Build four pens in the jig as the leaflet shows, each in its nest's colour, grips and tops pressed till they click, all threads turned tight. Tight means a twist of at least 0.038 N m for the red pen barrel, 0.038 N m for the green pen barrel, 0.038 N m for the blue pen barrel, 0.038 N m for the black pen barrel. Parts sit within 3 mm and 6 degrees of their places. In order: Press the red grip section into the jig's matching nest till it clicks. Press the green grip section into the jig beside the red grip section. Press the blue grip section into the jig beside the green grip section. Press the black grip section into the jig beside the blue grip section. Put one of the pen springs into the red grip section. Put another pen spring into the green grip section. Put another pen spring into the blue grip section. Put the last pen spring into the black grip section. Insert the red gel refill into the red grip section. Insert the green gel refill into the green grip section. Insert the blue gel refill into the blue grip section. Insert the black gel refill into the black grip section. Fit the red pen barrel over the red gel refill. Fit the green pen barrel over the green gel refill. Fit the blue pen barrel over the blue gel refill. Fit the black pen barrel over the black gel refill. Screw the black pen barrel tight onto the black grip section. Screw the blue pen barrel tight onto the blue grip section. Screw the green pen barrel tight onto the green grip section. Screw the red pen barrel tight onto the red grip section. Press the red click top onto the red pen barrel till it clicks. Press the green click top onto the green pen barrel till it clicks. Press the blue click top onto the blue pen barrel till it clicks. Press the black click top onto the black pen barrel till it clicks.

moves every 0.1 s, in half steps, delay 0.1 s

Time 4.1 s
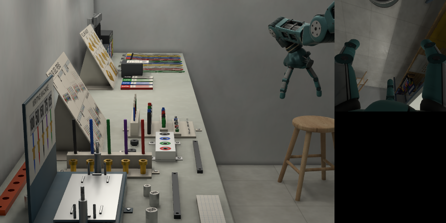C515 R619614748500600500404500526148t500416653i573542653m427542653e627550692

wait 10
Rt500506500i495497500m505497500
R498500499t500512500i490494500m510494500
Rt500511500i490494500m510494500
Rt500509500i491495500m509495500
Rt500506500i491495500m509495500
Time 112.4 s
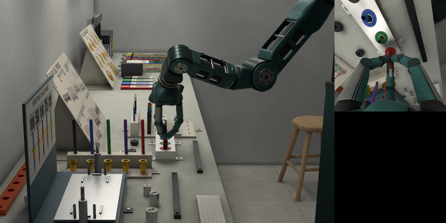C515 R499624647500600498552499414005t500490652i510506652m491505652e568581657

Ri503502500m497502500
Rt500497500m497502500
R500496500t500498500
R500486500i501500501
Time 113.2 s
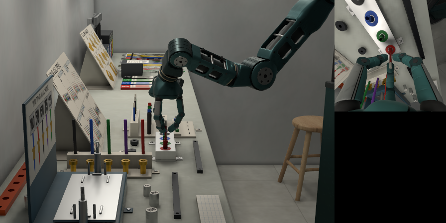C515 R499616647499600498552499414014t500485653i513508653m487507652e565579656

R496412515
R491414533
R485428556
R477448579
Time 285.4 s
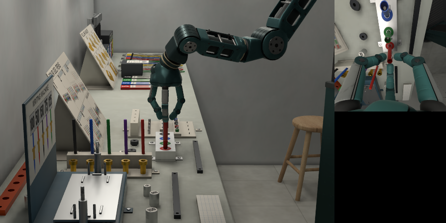C515 R499610646501600500589499454021t500481653i516509653m484509652e576559662

R498500501499420502500t500505500i496497500m504498500
R499500502499464502500t500505500
R500500500500510500500t500505500i495497500m504498500
R500500500501544498500t500505500i500500499m504497500
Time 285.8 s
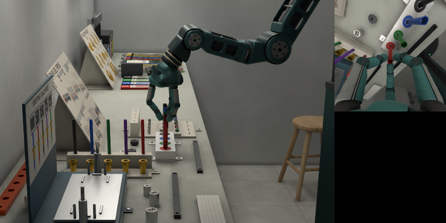C515 R499610647499600500600501509014t500486653i514508653m487508652e579562666

R502500499501578498500t500500499i500500499m504497500
R502502499500606500500t500503499i495497498m502499499
R500502500500622500500t500506497i490494496m505497496
R498500499500626500500t500510495i487493494m508495494
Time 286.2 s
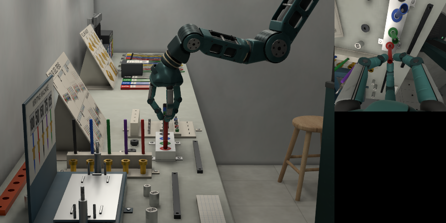C515 R499610647500600500592499461012t500486653i514508653m489506653e577560663

R499500498500626500500i489493494
R499500498500624500500t500507497i491495496m507496496
R500498500502612501500t500502500i497498499m503498499
R500498500501598498500t500499500i501500500m499500500
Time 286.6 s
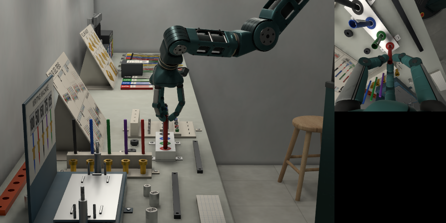C515 R499611647500600499527499404010t500487652i512507653m489507652e565549655

R500500500501578498500t500498500i501501500m499501500
R499500502500530500500t500498500i502501500m498501500
R500500500500474500500t500498500i502501500m498501500
R502500501498422499500t500495500i504502499m496502500
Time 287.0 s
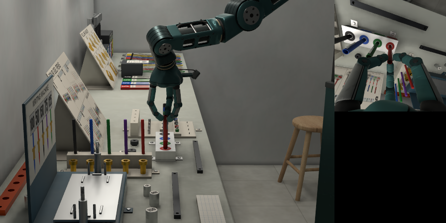C515 R499610647500600500479500402015t500485653i515509653m487508652e556539653

R502500499500390500500
R504500501500378500500i501501499
R502500501500376500500t500500499
R499500502499376502500
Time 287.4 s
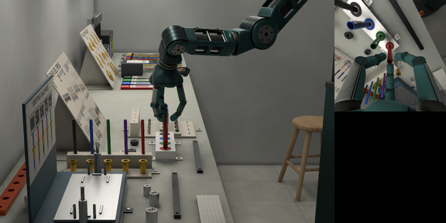C515 R499610646501600499543499410023t500480653i518510652m484509652e567552656

R499502502499376502500i499500500
R501500502499378502500
R501500502499386502500t500502500i498499500m502499500
R499498502501422502500t500504500i496498500m504498500
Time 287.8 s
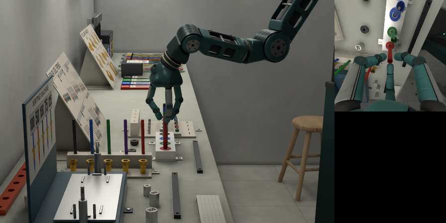C515 R499610646501600500599499485022t500481652i517510652m483510652e579562665

R499500502501464502500
R499500502500490500500t500504500i496498500m504498500
Rt500504500i496498500m504498500
R500500500t500504500i496498500m500500499
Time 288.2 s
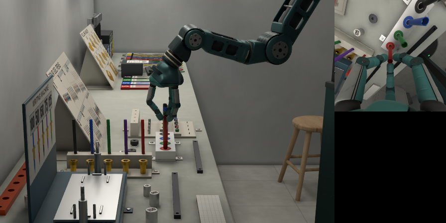C515 R499610647500600500599500511013t500486652i513507652m487508653e579562667

Rt500499500i496498500m500500499
R500502500500504500500t500502499i497498498m506497498
R500502500500522500500t500505497i494497496m510494496
R500500500500548500500t500506497m509495496
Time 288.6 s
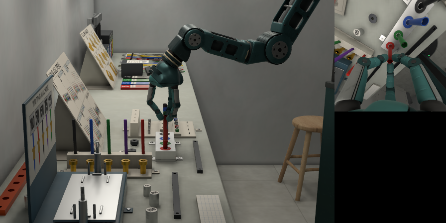C515 R499610647500600500600500509011t500486652i511506652m487507653e579562666

R500500500501582498500
R500500500501608498500
R500500500500622500500i494497497
R500500500500626500500t500506497i493496496m508495495
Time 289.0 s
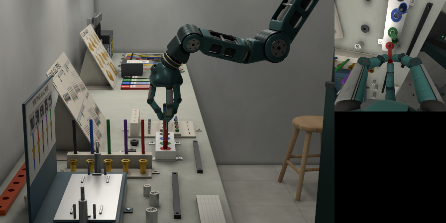C515 R499610647501600500586499450010t500487652i511506652m488507653e574558660

R500500500502626501500t500507497i492496496m509494495
R499500502502622501500t500506498i494496497m507495497
R499500502502610501500t500502499i498499499m503498499
R502500501500598500500t500499500i501500500m499500500
